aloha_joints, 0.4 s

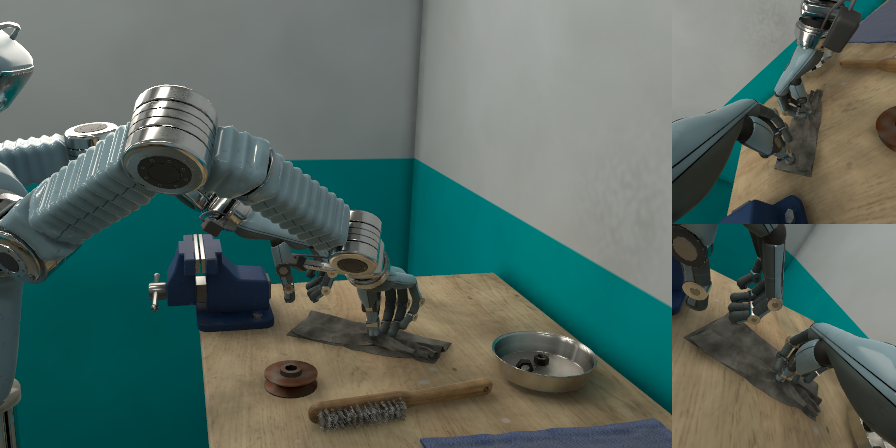R joints 33 127 -63 99 7 25 100, 451 -526 30, -4 0 -100, 98 17 -4, 0, tips 15 80 126, 24 92 127, 6 93 127, -11 90 123, -28 93 106. L joints 117 -6 -73 75 -127 67 -109, 412 -407 77, 1 0 -100, -72 69 -1, 21, tips 16 -70 129, 25 -108 127, 6 -108 127, -11 -109 123, -28 -112 106. Torso joints 286. Camera -475 -1027 500, 81 51 -27, 54 -84 3
[2.038, -0.104, -1.268, 1.304, -2.216, 1.165, -1.896, 0.20, 0.016, -0.070, 0.129, 0.025, -0.108, 0.127, 0.006, -0.108, 0.127, -0.011, -0.109, 0.123, -0.028, -0.112, 0.106, 0.569, 2.215, -1.096, 1.724, 0.118, 0.440, 1.751, 0.00, 0.015, 0.080, 0.126, 0.024, 0.092, 0.127, 0.006, 0.093, 0.127, -0.011, 0.090, 0.123, -0.028, 0.093, 0.106, 0.286]

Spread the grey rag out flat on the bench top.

[2.038, -0.104, -1.268, 1.304, -2.216, 1.165, -1.896, 0.20, 0.016, -0.070, 0.129, 0.025, -0.108, 0.127, 0.006, -0.108, 0.127, -0.011, -0.109, 0.123, -0.028, -0.112, 0.106, 0.556, 2.215, -1.000, 1.680, 0.033, 0.467, 1.877, 0.00, 0.018, 0.096, 0.120, 0.022, 0.081, 0.124, 0.006, 0.085, 0.126, -0.011, 0.091, 0.123, -0.028, 0.094, 0.106, 0.286]
